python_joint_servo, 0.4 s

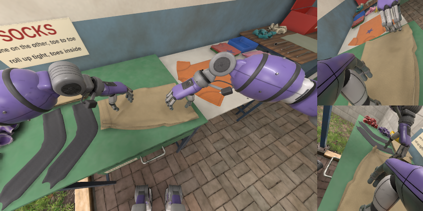R joints 89 51 -72 110 98 -65 -44, 422 -92 923, 0 0 -100, -9 100 0, 52, tips 15 14 124, 21 80 125, 4 81 125, -12 81 122. L joints 81 66 -68 127 64 -56 17, 434 156 925, -2 1 -100, -72 69 2, 55, tips 15 -12 125, 21 -82 125, 4 -82 125, -12 -83 122. Torso joints 438. Base. Head 0 55. Camera 156 0 1310, 57 0 -82, 0 -100 0
right.servo_j([1.548, 0.890, -1.255, 1.922, 1.716, -1.127, -0.768])
right.gripper.move(0.052)
right.move_thumb(0.015, 0.014, 0.124)
right.move_index(0.021, 0.080, 0.125)
right.move_middle(0.004, 0.081, 0.125)
right.move_ring(-0.012, 0.081, 0.122)
left.servo_j([1.422, 1.151, -1.182, 2.209, 1.124, -0.974, 0.300])
left.gripper.move(0.055)
left.move_thumb(0.015, -0.012, 0.125)
left.move_index(0.021, -0.082, 0.125)
left.move_middle(0.004, -0.082, 0.125)
left.move_ring(-0.012, -0.083, 0.122)
torso.move(0.438)
base.move(0.000, 0.000, 0.000)
head.move(-0.001, 0.961)

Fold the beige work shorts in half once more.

right.servo_j([1.603, 0.689, -1.314, 1.868, 1.676, -1.133, -0.711])
right.gripper.move(0.051)
right.move_thumb(0.015, 0.013, 0.124)
right.move_index(0.021, 0.080, 0.126)
right.move_middle(0.004, 0.080, 0.125)
left.servo_j([1.429, 1.291, -1.156, 2.040, 1.514, -0.887, -0.255])
left.move_thumb(0.015, -0.012, 0.124)
left.move_index(0.021, -0.081, 0.125)
left.move_middle(0.004, -0.081, 0.125)
torso.move(0.436)
